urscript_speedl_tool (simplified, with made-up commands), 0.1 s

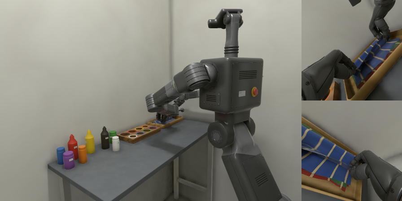R 185 408 1636, -4 100 3, -74 -5 67, 0, tips 15 46 121, 20 56 125, 3 54 124, -13 51 122, -28 54 109. L 80 391 1468, -26 85 46, 41 53 -74, 0, tips 13 -40 124, 23 -50 126, 4 -49 125, -12 -50 121, -27 -49 109. Base. Camera 448, 0 16 99, 100 3 0

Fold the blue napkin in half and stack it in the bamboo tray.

right: speedl(in_tool([0.000, -0.008, 0.009, 0.11, 0.00, 0.00]), a=5)
right: rq_move(255)
right: set_thumb([0.000, 0.000, 0.000])
right: set_index([0.000, 0.000, 0.000])
right: set_middle([0.000, 0.000, 0.000])
right: set_ring([0.000, 0.000, 0.000])
right: set_little([0.000, 0.000, 0.000])
left: speedl(in_tool([0.004, 0.008, 0.002, 0.00, 0.00, 0.00]), a=5)
left: rq_move(255)
left: set_thumb([0.000, 0.000, 0.000])
left: set_index([0.000, 0.000, 0.000])
left: set_middle([0.000, 0.000, 0.000])
left: set_ring([0.000, 0.000, 0.000])
left: set_little([0.000, 0.000, 0.000])
set_base([0.000, 0.000, 0.00])
